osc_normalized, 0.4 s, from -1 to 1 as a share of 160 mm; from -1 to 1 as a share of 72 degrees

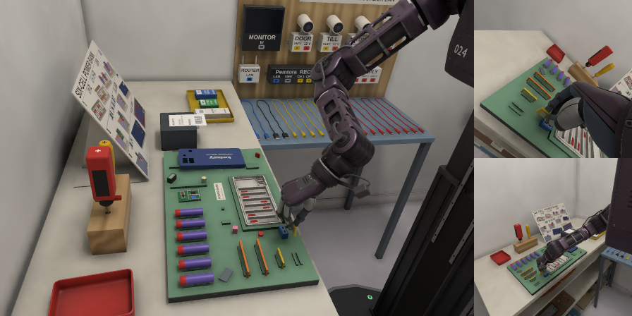R 431 41 79, 1 0 -100, 100 2 1, 0, tips 12 33 104, 19 46 105, 5 46 105, -8 33 49, -18 33 44. Base. Camera 687 559 603, -19 -81 -55, -98 18 7

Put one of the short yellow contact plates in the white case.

[0.027, -0.563, 0.000, -0.001, -0.024, -0.006, 1.00, 0.000, 0.000, 0.000, 0.000, -0.006, -0.001, 0.000, 0.000, 0.000, 0.000, 0.000, 0.000, -0.002, 0.006, 0.002, 0.000, 0.000, 0.000]
